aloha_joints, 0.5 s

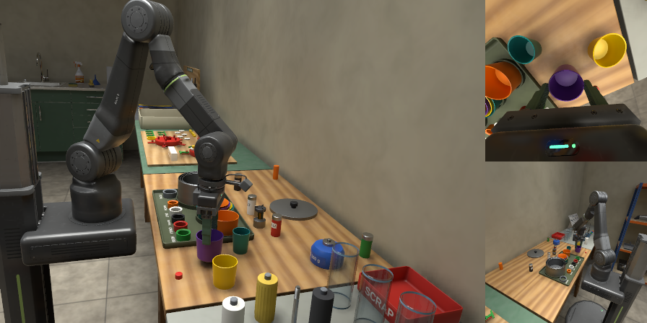R joints 37 32 102 0 45 -11, 349 -298 87, 0 0 -100, -43 -90 0, 70. Torso joints 480. Base. Camera 142 -1135 533, 31 91 -28, 95 -30 6
[0.642, 0.567, 1.784, 0.002, 0.793, -0.196, 0.63, 0.480, 0.000, 0.000, 0.000]

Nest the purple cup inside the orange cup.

[0.461, 0.407, 1.751, 0.002, 0.987, -0.016, 0.60, 0.480, 0.000, 0.000, 0.000]
